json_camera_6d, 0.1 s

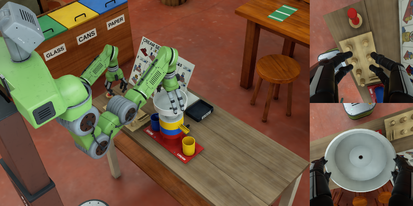R 71 -13 1717, 7 73 68, -45 -58 68, 126, tips 18 -84 140, 18 81 142, -18 81 142, -18 -84 140. L -210 -70 2044, 7 74 67, 91 -32 25, 42, tips 18 29 147, 18 -29 147, -18 -29 146, -18 29 147. Base. Camera 2174, -7 -73 -68
{"right": {"position": [0.071, -0.013, 1.717], "rotation": [-0.892, 0.350, -0.286, -0.446, -0.584, 0.678], "gripper": 0.126, "thumb": [0.018, -0.084, 0.140], "index": [0.018, 0.081, 0.142], "middle": [-0.018, 0.081, 0.142], "ring": [-0.018, -0.084, 0.140]}, "left": {"position": [-0.210, -0.070, 2.044], "rotation": [-0.403, -0.596, 0.695, 0.912, -0.321, 0.254], "gripper": 0.042, "thumb": [0.018, 0.029, 0.147], "index": [0.018, -0.029, 0.147], "middle": [-0.018, -0.029, 0.146], "ring": [-0.018, 0.029, 0.147]}, "base": [0.000, 0.000, 0.000]}

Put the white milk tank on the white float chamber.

{"right": {"position": [0.071, -0.008, 1.722], "rotation": [-0.892, 0.351, -0.285, -0.446, -0.585, 0.677], "gripper": 0.126, "thumb": [0.017, -0.066, 0.147], "index": [0.019, 0.046, 0.151], "middle": [-0.017, 0.043, 0.151], "ring": [-0.017, -0.041, 0.151]}, "left": {"position": [-0.210, -0.070, 2.044], "rotation": [-0.403, -0.596, 0.694, 0.912, -0.321, 0.253], "gripper": 0.042, "thumb": [0.018, 0.029, 0.147], "index": [0.018, -0.030, 0.147], "middle": [-0.018, -0.029, 0.147], "ring": [-0.018, 0.029, 0.147]}, "base": [0.000, 0.000, 0.000]}
